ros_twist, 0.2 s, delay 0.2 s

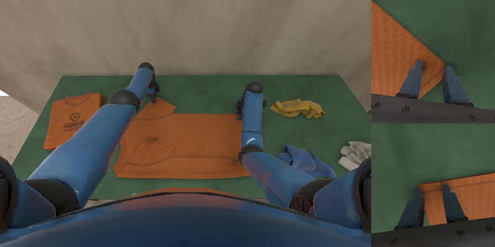R 576 -316 841, 0 0 -100, -100 0 0, 33. L 707 198 840, 1 0 -100, 100 0 1, 36. Base. Head 0 60. Camera 97 0 1584, 50 0 -87, 0 -100 0

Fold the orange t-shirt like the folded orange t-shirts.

right_twist: {linear: {x: -0.003, y: 0.001, z: -0.022}, angular: {x: 0.00, y: 0.00, z: 0.00}}
right_gripper: {position: 0.033}
left_twist: {linear: {x: -0.001, y: 0.002, z: -0.003}, angular: {x: 0.00, y: 0.00, z: 0.00}}
left_gripper: {position: 0.036}
cmd_vel: {linear: {x: 0.000, y: 0.000}, angular: {z: 0.00}}
head: {pan: 0.00, tilt: 0.00}
